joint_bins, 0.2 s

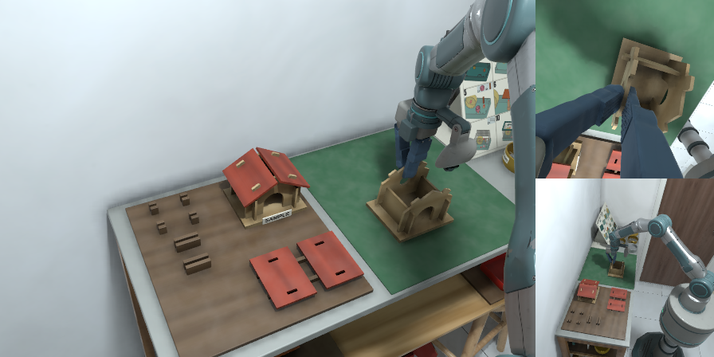R joints 14 54 79 0 47 -122, 664 -163 100, -1 0 -100, -95 -31 1, 4. Torso joints 309. Base. Camera -72 282 778, 73 -13 -67, -14 -99 5

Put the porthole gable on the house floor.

128 132 127 128 125 128 0 128 128 128 128
